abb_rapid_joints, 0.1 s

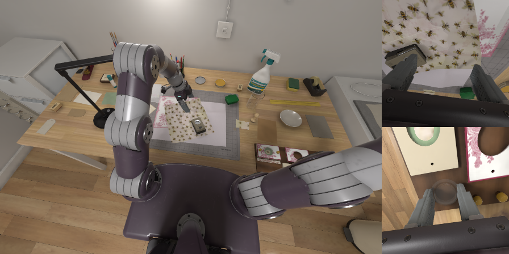R joints 68 30 24 92 -1 34 23, 214 -569 27, -1 0 -100, 100 -1 -1, 41. L joints -4 37 6 94 30 45 -112, 499 79 92, 1 -35 -94, 100 -6 3, 94. Torso joints 580. Base. Camera 8 6 689, 49 6 -87, 13 -99 0
T_ROB_R: MoveAbsJ [67.9,29.9,24.3,91.7,-0.5,34.0,23.4], vmax, fine, tool0;
T_ROB_R: g_MoveTo 40.7;
T_ROB_L: MoveAbsJ [-3.9,36.5,5.9,94.4,29.8,45.4,-111.6], vmax, fine, tool0;
T_ROB_L: g_MoveTo 94.0;
Set_torso [580.0];
Set_base [0.0,0.0,0.0];

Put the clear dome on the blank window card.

T_ROB_R: MoveAbsJ [67.7,28.8,24.3,92.6,-0.6,34.1,23.6], vmax, fine, tool0;
T_ROB_R: g_MoveTo 36.8;
T_ROB_L: MoveAbsJ [-3.9,36.5,5.9,94.4,29.8,45.3,-111.6], vmax, fine, tool0;
Set_base [0.0,-0.1,0.0];
